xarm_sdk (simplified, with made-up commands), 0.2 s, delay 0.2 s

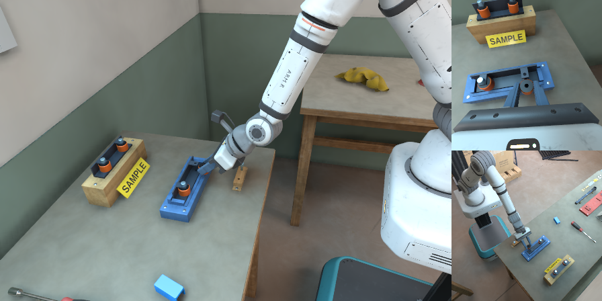R 627 164 58, 71 5 -70, 8 -100 0, 28. Camera 289 716 599, 35 -71 -61, -91 -42 -4
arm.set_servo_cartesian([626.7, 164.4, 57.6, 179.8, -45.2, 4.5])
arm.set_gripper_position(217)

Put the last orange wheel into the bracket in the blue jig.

arm.set_servo_cartesian([636.5, 165.9, 57.8, 179.8, -45.2, 4.6])
arm.set_gripper_position(2)
